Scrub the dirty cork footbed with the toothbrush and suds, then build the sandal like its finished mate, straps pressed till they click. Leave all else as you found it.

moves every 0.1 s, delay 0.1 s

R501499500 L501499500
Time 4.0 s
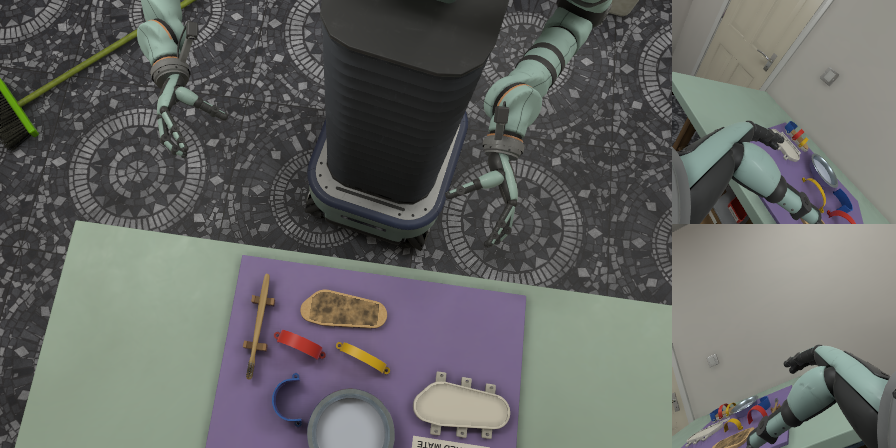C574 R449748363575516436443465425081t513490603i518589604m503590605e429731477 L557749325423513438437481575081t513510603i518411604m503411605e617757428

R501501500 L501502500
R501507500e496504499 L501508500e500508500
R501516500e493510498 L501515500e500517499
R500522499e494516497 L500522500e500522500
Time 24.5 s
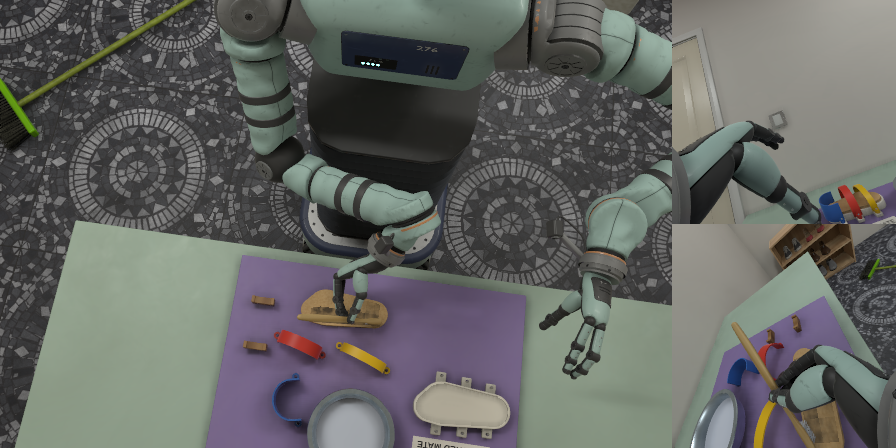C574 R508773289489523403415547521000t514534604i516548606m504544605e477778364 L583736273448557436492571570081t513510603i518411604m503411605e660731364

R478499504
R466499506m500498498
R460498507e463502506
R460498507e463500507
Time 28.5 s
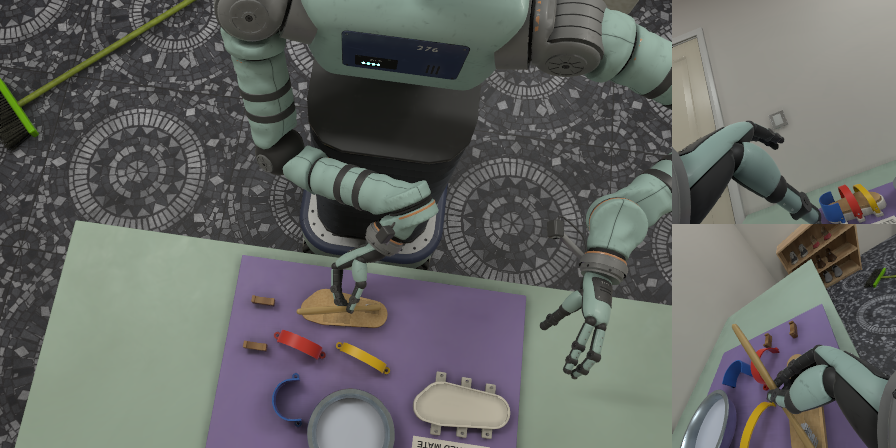C574 R506773294491525404417551521000t515532604i518546605m503543604e475781370 L583737273448557436492571570081t513510603i518411604m503411605e660731364

R460498507500500500500
R460499507t500519492i498486494
R460499507
R463499507e472501514
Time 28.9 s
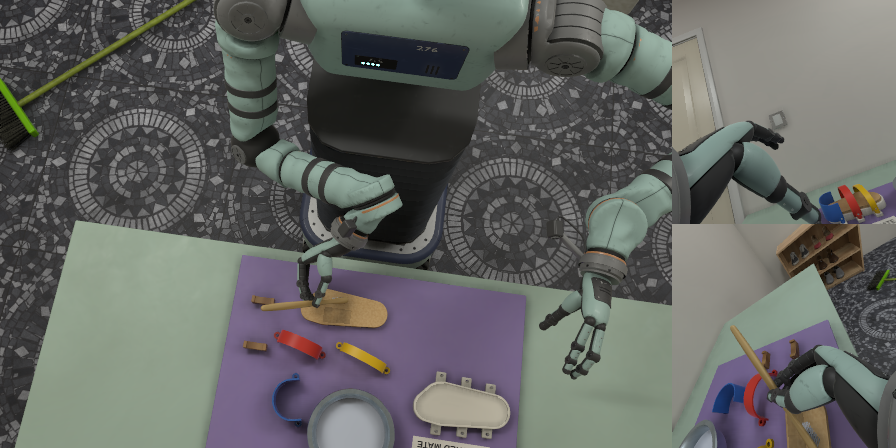C574 R489773297491525404417551521000t515533604i517547605m503543604e460782374 L582736273448557436492571570081t513510603i518411604m503411605e660731364

R474498505e486502514
R486498503499501498500t500518493m501497499e496502509
R493496502498505485500
R496493501498508473500
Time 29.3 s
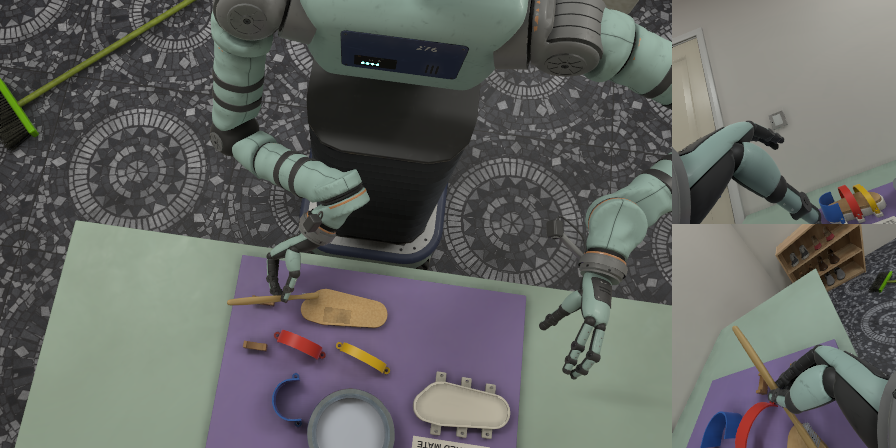C574 R480773299491525404419555522000t514533604i515547605m504544605e456783379 L583736273448557436492571570081t513510603i518411604m503411605e660731364

R502487500498507474500
R509482499498505482500
R523485495499502491500
R536492490e532495481
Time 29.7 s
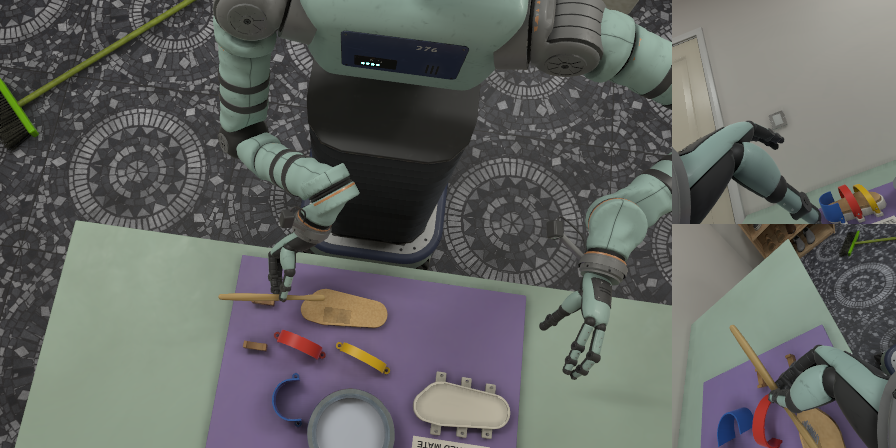C574 R482767298491525404444579526000t514533604i515546605m504544605e465783375 L582736273448557436492571570081t513510603i518411604m503411605e660731364

R543496487e531492480
R543498487t499518492e527490479
R543501488e518486475
R539504489e507482470
